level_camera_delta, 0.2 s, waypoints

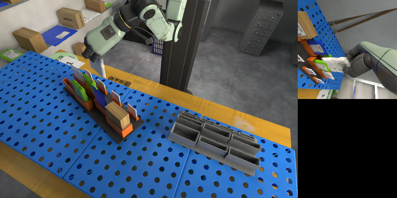R -200 391 557, -53 72 45, -63 2 -77, 8, tips 20 43 148, 31 70 150, 8 70 150, -14 52 67. Camera 774, 1 76 65, 100 -1 0

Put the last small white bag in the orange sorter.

R440497528501503503492t503524491i498488496m499488494r500500500
